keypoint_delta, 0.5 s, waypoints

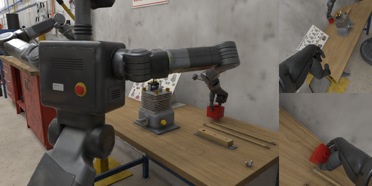R 419 397 1240, 0 100 0, 75 0 66, 43, tips 15 8 124, 15 87 126, 7 45 63, -10 42 56, -22 42 51. L -362 120 1397, -1 100 0, -100 -1 -7, 12, tips 17 -28 106, 17 -67 108, 6 -43 74, -10 -40 66, -21 -39 59. Base. Camera 1233, 0 24 97, 100 1 0

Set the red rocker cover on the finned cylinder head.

R426415489512500512491500491t501518498i501483499m500500500r500500500l500500500 L500500500495500499504500500t500500500i500501500m500500500r500500499l500500500 B500500500
